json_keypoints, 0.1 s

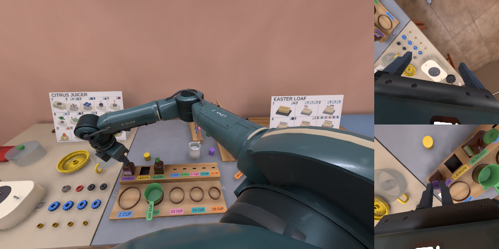R 507 -55 133, 7 -18 -98, -92 -39 0, 18. L 419 332 401, -1 0 -100, 0 100 0, 110. Base. Head -40 38. Camera 95 -55 565, 61 -50 -61, -64 -77 0
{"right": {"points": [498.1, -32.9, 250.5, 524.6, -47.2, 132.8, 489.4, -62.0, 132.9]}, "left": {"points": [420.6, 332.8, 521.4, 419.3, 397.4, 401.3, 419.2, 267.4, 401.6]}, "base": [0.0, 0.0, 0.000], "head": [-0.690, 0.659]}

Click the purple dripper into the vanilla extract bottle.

{"right": {"points": [498.5, -32.0, 247.5, 516.9, -49.9, 129.8, 498.3, -57.7, 129.8]}, "left": {"points": [421.2, 332.6, 521.3, 419.9, 397.3, 401.1, 419.8, 267.3, 401.5]}, "base": [-0.1, 0.0, 0.000], "head": [-0.689, 0.659]}
